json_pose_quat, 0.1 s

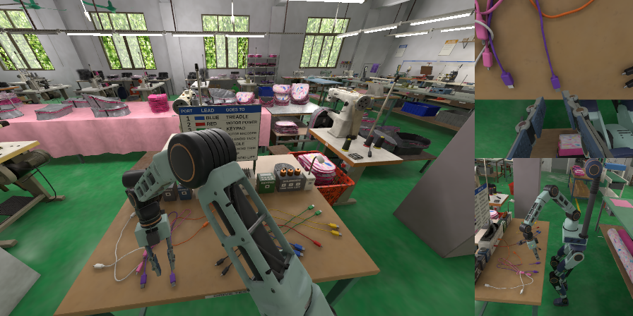R 308 358 91, -33 -10 -94, 33 -94 -1, 34. Base. Head -6 32. Camera 9 126 723, 84 -9 -53, -10 -99 0
{"arm": {"position": [0.308, 0.358, 0.091], "rotation": [0.024, 0.971, 0.164, -0.174], "gripper": 0.034}, "base": [0.000, 0.000, 0.000], "head": [-0.102, 0.563]}

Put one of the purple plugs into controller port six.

{"arm": {"position": [0.308, 0.351, 0.057], "rotation": [0.025, 0.971, 0.163, -0.175]}, "head": [-0.101, 0.561]}
